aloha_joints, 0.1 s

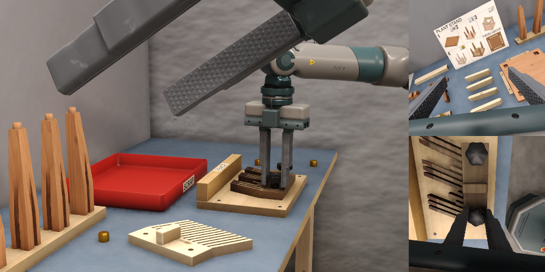R joints 94 40 -88 88 -87 95 134, 673 -260 54, 0 0 -100, -100 -7 0, 32. L joints 8 88 50 137 -98 101 35, 437 508 350, 81 20 -55, 8 -97 -24, 128. Torso joints 564. Base. Camera 185 825 397, 51 -83 -20, -85 -52 0
[0.146, 1.530, 0.869, 2.386, -1.710, 1.760, 0.607, 1.00, 1.643, 0.695, -1.535, 1.529, -1.522, 1.649, 2.333, 0.25, 0.564, 0.000, 0.000, 0.000]

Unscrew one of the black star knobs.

[0.147, 1.529, 0.870, 2.386, -1.709, 1.762, 0.606, 1.00, 1.633, 0.696, -1.518, 1.532, -1.528, 1.661, 1.664, 0.00, 0.564, 0.000, 0.000, 0.000]
